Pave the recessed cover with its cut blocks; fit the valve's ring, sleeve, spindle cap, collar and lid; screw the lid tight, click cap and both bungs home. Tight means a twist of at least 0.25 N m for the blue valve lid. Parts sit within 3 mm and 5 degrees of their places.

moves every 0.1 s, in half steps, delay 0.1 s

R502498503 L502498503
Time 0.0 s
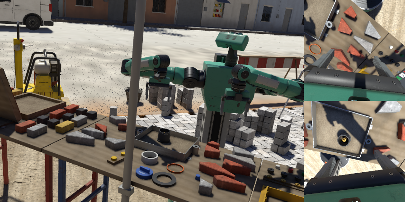C518 R519629655500600501400500503110e472602731 L612628611500600501600500497110e700594636

R502494503 L502496503
R501486502e500486497 L501486502e497490500
R503476500e500474497 L501476502e497478500
R504466502e500464497 L502466503e497468500
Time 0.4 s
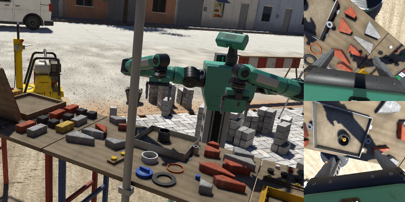C518 R518627655500600501400500503110e472602731 L612625611500600501600500497110e700593636

R502456503e500458497 L504458502e497462500
R502448503e500450497 L504448502e496454501
R502446503e500452497 L502446503e496454501
R502450503e500454497 L502450503e496456501
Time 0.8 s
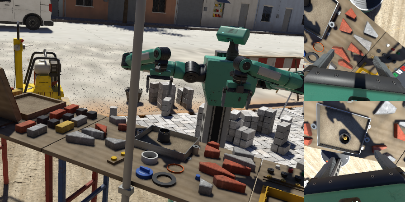C518 R519617655500600501400500503110e472593731 L612616611500600501600500497110e700584636

R501454502e500456497 L502454503e496460501
R501462502e500462497 L502464503e497468500
R504462502e500462497 L501462502e496466498
R504458502e500456497 L501458502e497460500
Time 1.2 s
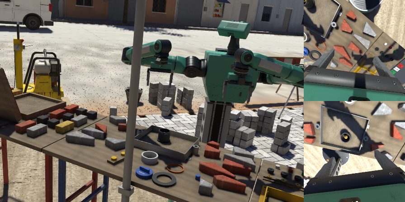C518 R518608655500600501400500503110e472584731 L612607611500600501600500497110e700575636

R502456503e502454499 L502456503e497458500
R502458503e500458500 L504458505e497462500
R502458503e500460497 L504458502e497462500
R502456503e500456497 L503458500e497460500
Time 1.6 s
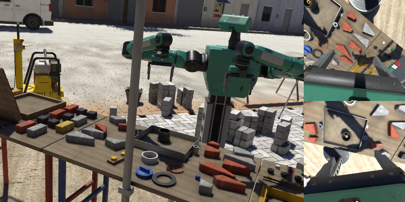C518 R519599655500600501400500503110e472575731 L612597611500600501600500497110e700566636

R502456503e500454497 L502456503e497458500
R502454503e500452497 L502454503e497458500
R502454503e500452497 L502454503e497458500
R502454503e500454497 L502454503e496458501
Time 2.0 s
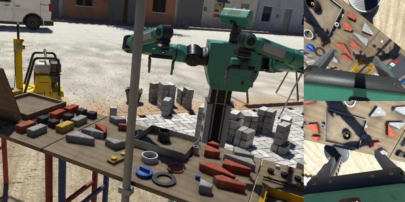C518 R519591655500600501400500503110e472565731 L612589611500600501600500497110e700556636

R504458502e500458497 L502458503e496462501
R503464500e500462497 L504464502e497466500
R501468502e499464498 L504470502e497468500
R502476503e500470500 L502478503e499476498
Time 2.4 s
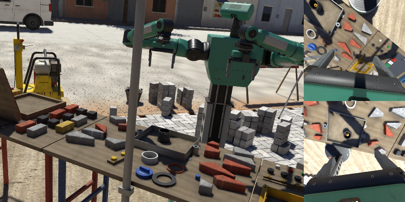C518 R518581655500600501400500503110e472556731 L612579611500600501600500497110e700547636

Re500482500 Le496488498
hold
L503498500
hold
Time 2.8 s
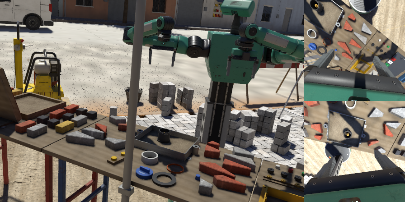C518 R519580655500600501400500503110e472553731 L612578611500600501600500497110e700544636

hold
hold
B502496496
B507486486
B512475475
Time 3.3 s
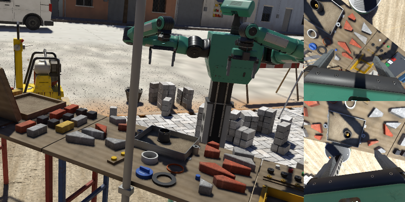C518 R518579655500600501400500504110e472553732 L611578611500600501600500496110e699544635

B516464465
B520456457
B523449451
B524444446
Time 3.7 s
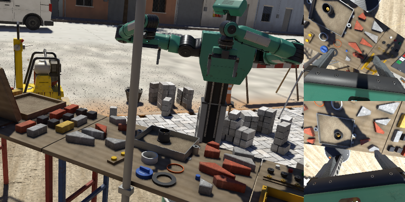C518 R494579661500600501401500514110e455553742 L582578608500600501599500486110e671544623

B525442443
B525443444
B524446447
B521450451
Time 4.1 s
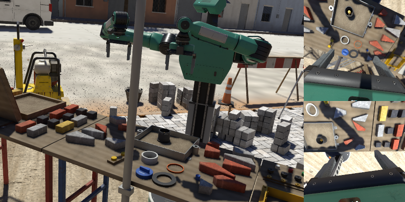C518 R454580677500600501405500530110e430553764 L532578610501600501595500470110e623544610

B518459459
B515468468
B511478477
B505490489
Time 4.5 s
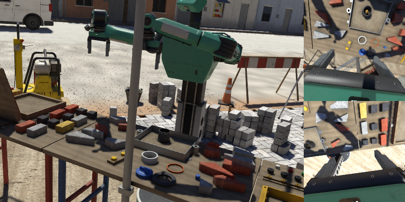C518 R426580694501600500409500542110e414553782 L494578617501600501591499458110e586544605

hold
hold
hold
hold
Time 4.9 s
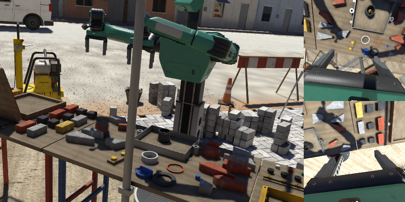C518 R424579697500600501410500544110e412552785 L491577618500600501590500456110e581544604

hold
hold
hold
hold
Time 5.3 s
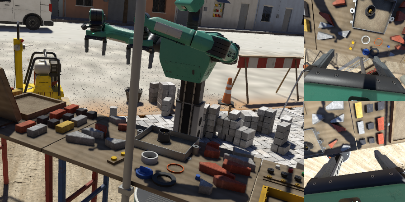C518 R422580697501600500410500544110e412553785 L489578618501600501590500456110e580544605

hold
hold
R501500502
R499502498500504500500
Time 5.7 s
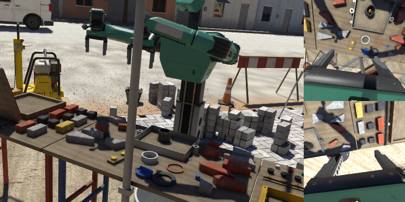C518 R423579697500600501410500544110e412553785 L490578618500600501590500456110e581544605

R498504494501510502500
R498508487501514502500
R495514481500518503500
R495518476501524504500
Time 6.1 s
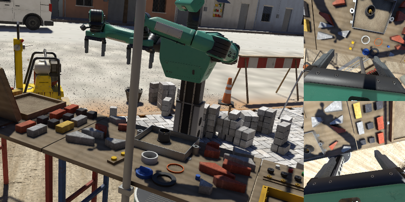C518 R422581695500600501413499550110e412551784 L490578618501600501590500456110e580544605

R491524472501528504500e492488473
R489530466501532504500e490492467
R489536463501536504500e489492463
R490542457499538506500e490488457
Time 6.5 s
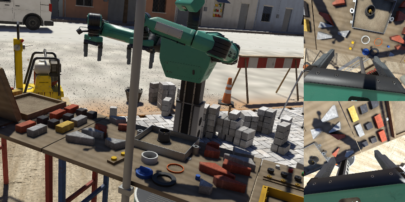C518 R419587688497600502425496567110e410549779 L490578618501600501590500456110e580544605

R493550455498540507500e490492454
R496556452498540507500e488502448
R498562451496542505500e489506446
R501570452495542504500e490510444
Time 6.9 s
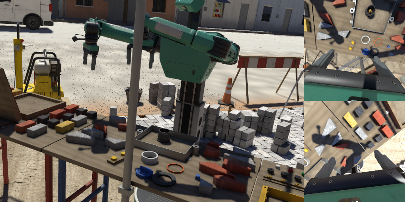C518 R417598678494600504449494586110e408548769 L490578618501600501590500456110e580544605

R507576450495542504500e491516442
R514580452497540502500e491522442
R517582457496538501500e494530442
R521584459494538499500e494540446
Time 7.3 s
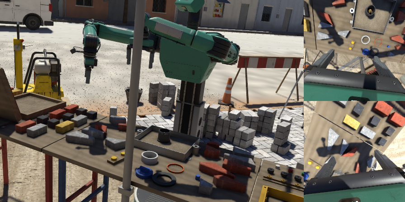C518 R418616667493600504479495598110e406551757 L490578618501600501590500456110e580544605

R525584463494536499500e497542447
R529584468494536499500e498542454
R532580473495534496500e501544459
R531574479495530496500e503542465
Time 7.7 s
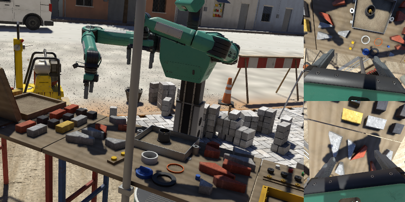C518 R423635658494600503508498600110e405560746 L490578618501600501590500456110e580544605

R531568484495526496500e504542469
R530560487496522495500e505540471
R527550489498518497500e505534476
R524540492498516497500e504526482
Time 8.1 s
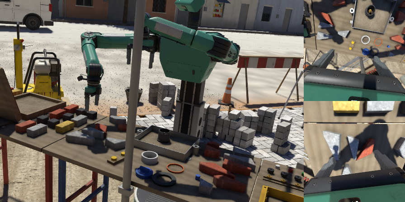C518 R429651654498600501528500596110e406569740 L490578618501600501590500456110e580544605

R518528497499512498500e503520488
R514516499499506498500e503514490
R508506501
R504500502500502500500
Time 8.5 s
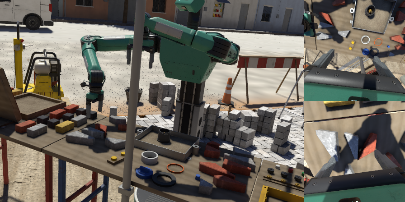C518 R433658652500600500537500593110e407573738 L490578618501600501590500456110e580544605

hold
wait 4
R504496502
hold
R504496502
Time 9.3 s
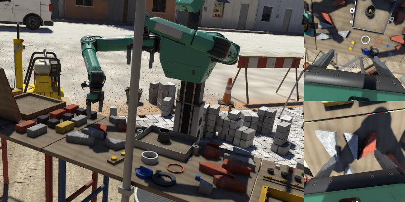C518 R433659652500600500538500593110e407573738 L490578618501600501590500456110e580544605

hold
hold
R503514500500500500460 L523512500498496501460e520494493
R503534500500500500460 L546526498498492501460e548488484
R504554499500500500460 L572542493498484501466e569506475
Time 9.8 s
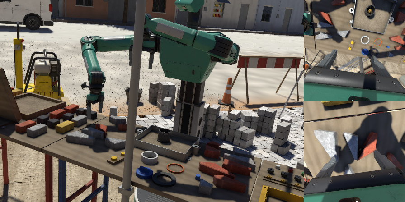C518 R433661652500600500538500593095e407574737 L493580618500600500591500458084e582543604

R504564499498500501466 L593556490500478500500e585528470
R504556499 L603564490501474502500e597538472
R503540500 L605566493501472502500
R501518502 L606566494502470499500
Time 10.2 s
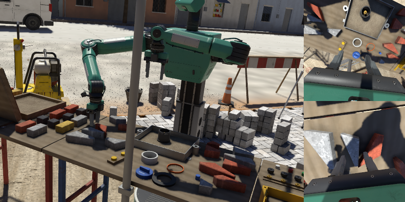C518 R434674652500600500538500592050e408579734 L512593616499600500597501474061e601547598

L605566493502466499500
R501498502 L604566491500464500500
L604566491500464500500
L606568490502464499500
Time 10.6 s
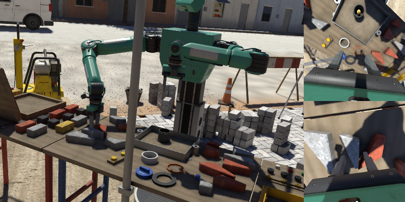C518 R434675652500600499538501592050e408580734 L535608614499600500600501500061e624556596

L606566490502464499500
L604566491500462500500
L604566491500460500500
L602564492499462498500
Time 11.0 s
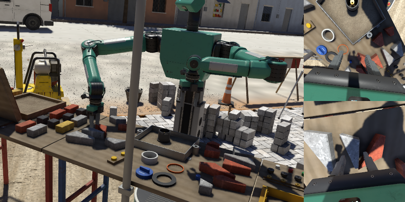C518 R434675652500600499538500592050e408580734 L555621612499600500597501525061e648564600

L605566493499462498500
L604566491500462500500
L604566491500462500500
L602566492500464500500
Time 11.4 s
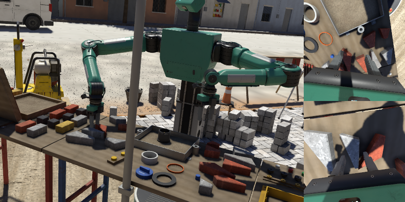C518 R434675652500600499538501592050e408580734 L581638609500600500583500555061e671570611

R501498502 L602566492500464500500
L604566491500466500500
L601564491500468500500
L602568492500468500500
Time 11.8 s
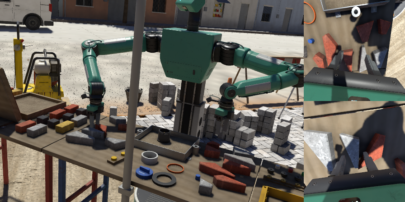C518 R434675652500600499538501592050e409580734 L603653607499600500566500575061e689571626

L602570492499472498500
L592570493499476498500
L581568494500478500500
L556558495500486500500
